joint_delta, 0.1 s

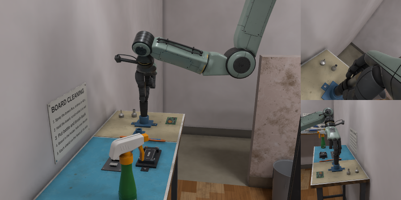R joints -24 7 101 -38 -106 82, 533 69 128, 1 1 -100, 35 -94 -1, 31, tips 17 29 149, 31 79 150, 8 80 150, -14 52 68. Torso joints 791. Camera -5 1041 457, 44 -85 -30, -89 -46 -2

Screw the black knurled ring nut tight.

R510471538521558407501t501500500i500502500m500501500r500500500
